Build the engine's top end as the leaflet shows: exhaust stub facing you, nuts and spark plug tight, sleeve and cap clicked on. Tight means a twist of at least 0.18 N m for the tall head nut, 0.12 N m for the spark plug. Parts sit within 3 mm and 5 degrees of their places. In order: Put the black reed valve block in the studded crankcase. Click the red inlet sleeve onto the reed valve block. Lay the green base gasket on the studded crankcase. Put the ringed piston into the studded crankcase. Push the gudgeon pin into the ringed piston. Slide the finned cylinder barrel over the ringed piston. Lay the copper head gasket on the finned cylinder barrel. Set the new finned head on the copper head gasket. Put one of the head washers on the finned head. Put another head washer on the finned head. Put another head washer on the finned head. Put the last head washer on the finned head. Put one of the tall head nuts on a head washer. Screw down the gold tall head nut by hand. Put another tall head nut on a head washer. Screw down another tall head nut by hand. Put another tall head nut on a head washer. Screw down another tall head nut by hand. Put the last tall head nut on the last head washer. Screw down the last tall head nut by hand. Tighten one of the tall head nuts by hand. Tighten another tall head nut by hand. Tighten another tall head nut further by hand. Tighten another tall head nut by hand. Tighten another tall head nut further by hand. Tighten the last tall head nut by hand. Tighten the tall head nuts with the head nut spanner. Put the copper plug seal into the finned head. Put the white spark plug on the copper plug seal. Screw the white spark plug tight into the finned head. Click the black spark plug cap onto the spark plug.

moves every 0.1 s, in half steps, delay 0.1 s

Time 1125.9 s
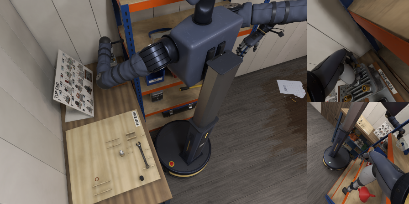C556 R647723491500600500412500452096t515488623i521606624m504606625r487607622l472604602e669623449 L420741516500600500526500403001t519463606i518439608m506455563r490457556l478458551e435690413

hold
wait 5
L500500502500510500500
L500500502500520500500
L500500502500524500500
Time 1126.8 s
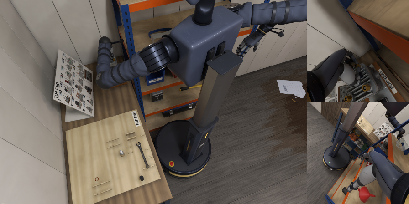C556 R647723491500600500412500452096t515488623i521606624m504606625r487607622l472604602e669623449 L420741516500600500523500403001t520463606i518439608m506455563r490457556l478458551e434690413

L502500501500524500500
L502500501500516500500
hold
hold
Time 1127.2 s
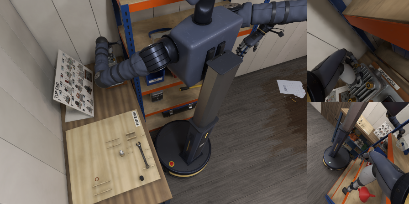C556 R647723491500600500412500452096t515488623i521606624m504606625r487607622l472604602e669623449 L420741516500600500508500400001t521463607i518439608m506455563r490457556l478458551e433688414

hold
Lt499473478i507528476
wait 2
L504500501500510500500
L505500503500520500500
L505500503500524500500
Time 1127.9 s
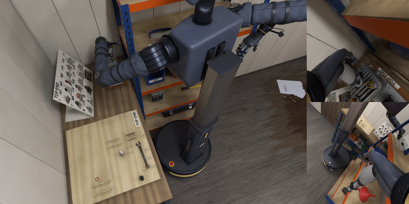C556 R647723491500600500412500452096t515488623i521606624m504606625r487607622l472604602e669623449 L419741516500600500504500400001t521463607i518439608m506455563r490457556l478458551e433688414

L505500503500524498500
L504500501500516498500
L504500501
L504500501500502500500
